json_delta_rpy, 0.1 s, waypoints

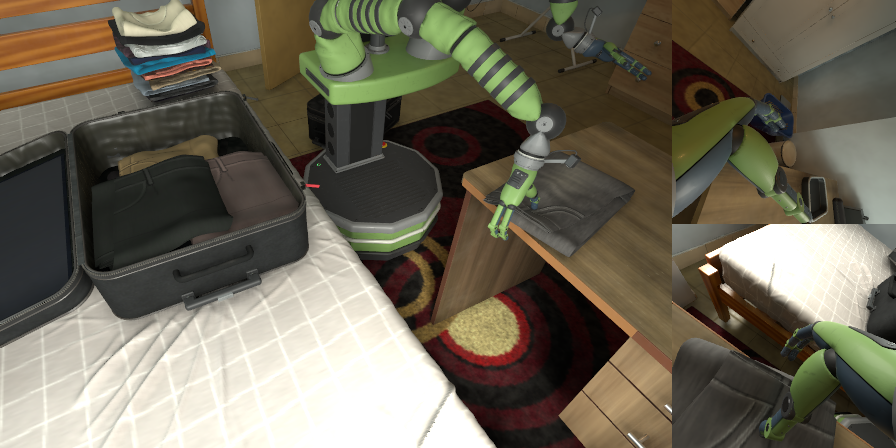R 812 -91 182, 5 32 -95, 17 -94 -31, 100, tips 16 -17 143, 23 97 144, 6 97 144. L 602 494 351, 99 -6 -11, -1 -90 43, 118, tips 15 27 141, 23 -110 144, 6 -110 144. Camera 1287 -836 935, -63 32 -71, 46 89 0

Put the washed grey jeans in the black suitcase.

{"right": {"position": {"x": 4.9, "y": -29.6, "z": -12.9}, "rotation": {"roll": 10.5, "pitch": 1.9, "yaw": 1.2}, "grip": 0.72, "thumb": {"thumb_x": -0.3, "thumb_y": 4.7, "thumb_z": 0.6}, "index": {"index_x": 0.0, "index_y": 0.2, "index_z": 0.0}, "middle": {"middle_x": -0.1, "middle_y": -0.8, "middle_z": 0.0}}, "left": {"position": {"x": 0.1, "y": 0.2, "z": -0.1}, "rotation": {"roll": 0.1, "pitch": 0.1, "yaw": -0.7}}}
